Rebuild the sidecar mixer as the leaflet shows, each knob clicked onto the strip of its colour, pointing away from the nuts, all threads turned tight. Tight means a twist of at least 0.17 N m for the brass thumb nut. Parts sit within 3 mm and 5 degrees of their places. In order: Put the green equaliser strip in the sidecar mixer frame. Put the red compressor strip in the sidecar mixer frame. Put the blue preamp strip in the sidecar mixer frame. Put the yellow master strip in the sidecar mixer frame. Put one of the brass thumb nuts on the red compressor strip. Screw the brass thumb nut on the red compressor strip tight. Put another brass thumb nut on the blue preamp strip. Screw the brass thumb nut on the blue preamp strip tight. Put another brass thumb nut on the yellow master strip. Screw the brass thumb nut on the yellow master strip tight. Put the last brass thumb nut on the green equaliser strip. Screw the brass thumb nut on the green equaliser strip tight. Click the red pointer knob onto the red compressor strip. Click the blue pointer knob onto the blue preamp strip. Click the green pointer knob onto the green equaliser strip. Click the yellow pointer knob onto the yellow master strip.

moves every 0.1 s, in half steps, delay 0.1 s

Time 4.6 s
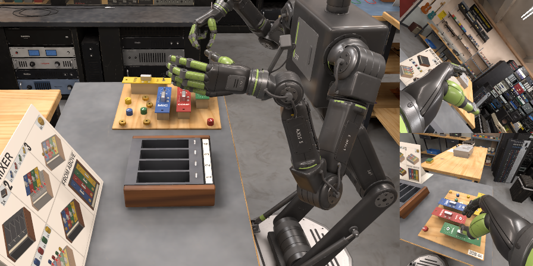C533 R507637608500586449400499499025t515527623i523567625m506568624r491540566l479539559e581646661 L498584465427491568567513573096t515512623i521394624m504394625r487393622l472396602e579664447

R502574496
R501548499501500499500
R500520500
R501504499
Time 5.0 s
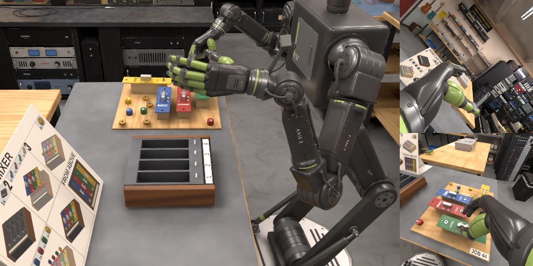C533 R507654607501586450400500497030t515524624i523569625m506570625r490540566l479539560e590655655 L498584465427491568567513573096t515512623i521394624m504394625r487393622l472396602e579664447

hold
hold
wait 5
R503496500
hold
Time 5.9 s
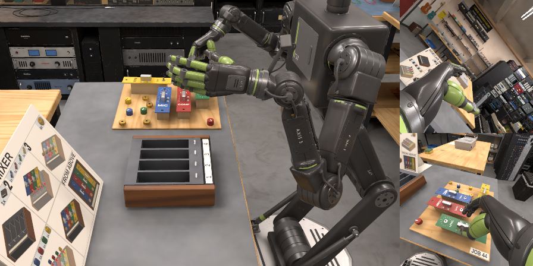C533 R507655607502587450400500497030t515524624i523569625m506570625r490540566l479539560e590655655 L498584465427491568567513573096t515512623i521394624m504394625r487393622l472396602e579664447

R501496499
hold
hold
hold
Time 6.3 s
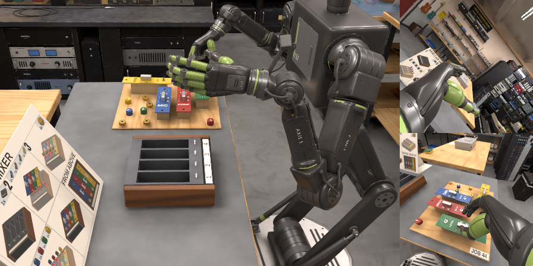C533 R507654607502587450400500497030t515524624i523569625m506570625r490540566l479539560e590654655 L498584465427491568567513573096t515512623i521394624m504394625r487393622l472396602e579664447

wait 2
R500520494
R499542490
R499550490
R499550493500500503500t500505500i500496500m500496500
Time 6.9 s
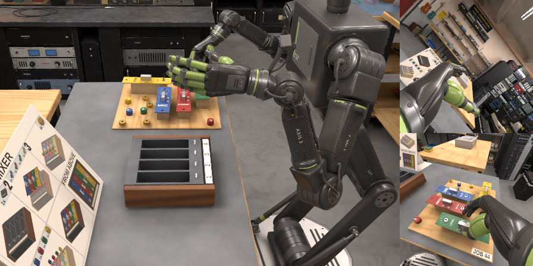C533 R507660606502587450400500497030t515524624i523569625m506570625r490540566l479539560e592656653 L498584465427491568567513573096t515512623i521394624m504394625r487393622l472396602e579664447

R499544496
R500536497t500505500i500496500m500496500
R501520499t500504500i500496500m500496500
Rt500504500i500496500m500496500
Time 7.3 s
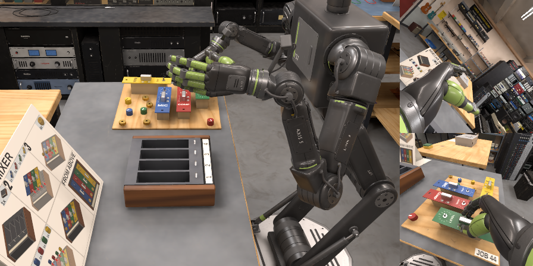C533 R506670605501586450400500497021t515529624i523564625m506566625r490540566l479539560e596660649 L498584465427491568567513573096t515512623i521394624m504394625r487393622l472396602e579664447

Rt500504500i500496500m500496500
Rt500504500i500496500m500496500
Rt500504500i500498500m500496500
Rt499504500i500501500m500495500
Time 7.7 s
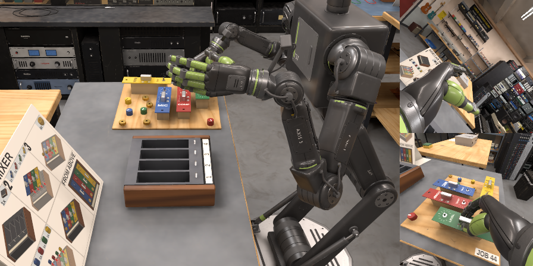C533 R506670605501587450400499497012t515534624i524561626m506561625r490540566l479539560e597660649 L498584465427491568567513573096t515512623i521394624m504394625r487393622l472396602e579664447

Rt500504499i500497499m500498499
Rt501511496i499493498m500495497r500500497l500501498
Rt502518493i498490497m500492496l501500497
Rt502519493m500491496r500500497l501500497
R503492500t502519493i499490497m499490496r500500497l501501498
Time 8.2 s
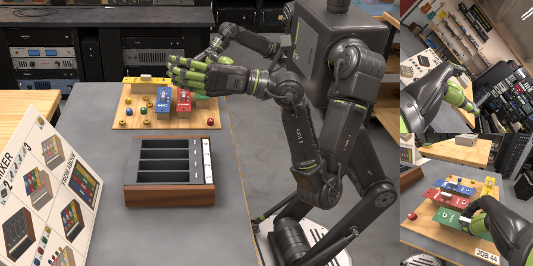C533 R506670605501587450400499497009t515536624i523560625m506560625r490540564l479539557e597660649 L498584465427491568567513573096t515512623i521394624m504394625r487393622l472396602e579664447

R503464500i499490497r500500497l501500498
R499430499500502500500r500500497l500500498
R493402495501506499500m500491496r500500497l500500498
R485396489503512497500e417460537
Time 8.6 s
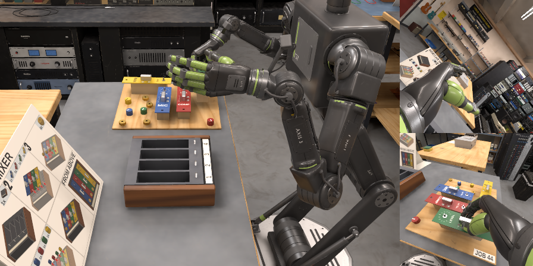C533 R506657605500587450400500499009t515535624i524559625m506559625r490540560l479540554e590656654 L498584465427491568567513573096t515512623i521394624m504394625r487393622l472396602e579664447

R467422476507524496500r500501497l500501498e402458529
R449454465510538496500e392456517
R440470460510544496500e383462498
R434476457509550498500r500501499l500501498e373482464
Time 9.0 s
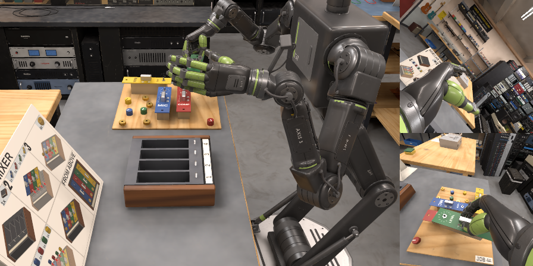C533 R497646599493590456402502520009t515535624i524559625m506559625r490541557l479541552e573649658 L498584465427491568567513573096t515512623i521394624m504394625r487393622l472396602e579664447

R429482454507556499500e368506422
R433486453506554500500
R443490455504548502500r499501499
R451492461503542503500e427490431
